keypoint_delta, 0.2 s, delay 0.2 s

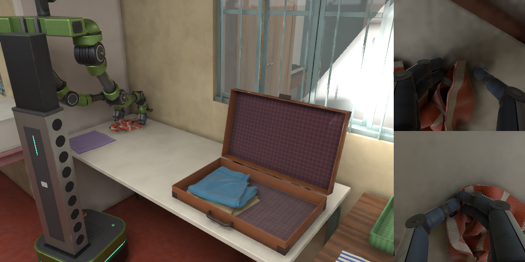R -418 904 2291, -6 100 -7, -38 -8 -92, 0, tips 0 -8 141, 12 5 143, -12 8 144. L -611 897 2370, -4 100 4, 37 -2 93, 47, tips 0 32 146, 12 -32 146, -12 -32 147. Base. Camera 1699, -1 39 92, 100 2 0

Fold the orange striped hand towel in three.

R500504499499500498499500498t500522487i500484492m500480491 L500500500495501488505500512t500493500i500506500m500506500 B500500500
